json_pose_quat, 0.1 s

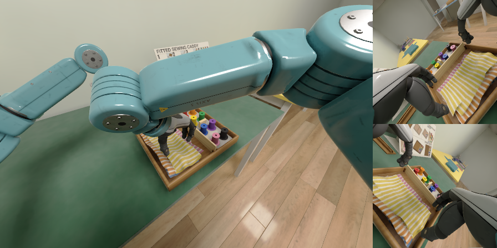R 462 29 913, 0 0 -100, 74 -68 0, 62, tips 15 8 125, 21 86 126, 4 86 126. L 613 144 914, 0 0 -100, -46 89 0, 63, tips 15 -8 124, 21 -86 125, 4 -86 125. Base. Head 0 42. Camera 230 0 1198, 74 0 -67, 0 -100 0
{"right": {"position": [0.462, 0.029, 0.913], "rotation": [0.001, -0.916, -0.402, 0.001], "gripper": 0.062, "thumb": [0.015, 0.008, 0.125], "index": [0.021, 0.086, 0.126], "middle": [0.004, 0.086, 0.126]}, "left": {"position": [0.613, 0.144, 0.914], "rotation": [0.000, 0.237, -0.972, 0.002], "gripper": 0.063, "thumb": [0.015, -0.008, 0.124], "index": [0.021, -0.086, 0.125], "middle": [0.004, -0.086, 0.125]}, "base": [0.000, 0.000, 0.000], "head": [0.000, 0.732]}

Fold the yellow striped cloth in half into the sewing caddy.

{"right": {"position": [0.461, 0.030, 0.924], "gripper": 0.093, "thumb": [0.016, -0.010, 0.124], "index": [0.021, 0.102, 0.126], "middle": [0.005, 0.104, 0.126]}, "left": {"position": [0.611, 0.144, 0.925], "gripper": 0.093, "thumb": [0.016, 0.009, 0.124], "index": [0.021, -0.104, 0.125], "middle": [0.005, -0.104, 0.125]}}
